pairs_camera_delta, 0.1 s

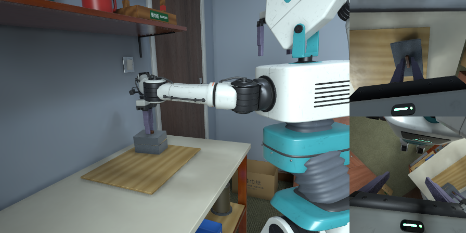R 429 -274 1037, 6 97 22, -97 11 -22, 128. L -127 71 1219, 7 97 22, 36 -23 90, 22. Base. Camera 1246, -7 -97 -22

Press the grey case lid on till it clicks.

R: position x=+0 y=+0 z=+0 | L: position x=+0 y=+0 z=+0 rotation rx=+0.0 ry=+0.0 rz=+0.0 | base forward=+0 left=+0 turn_left=+0.0
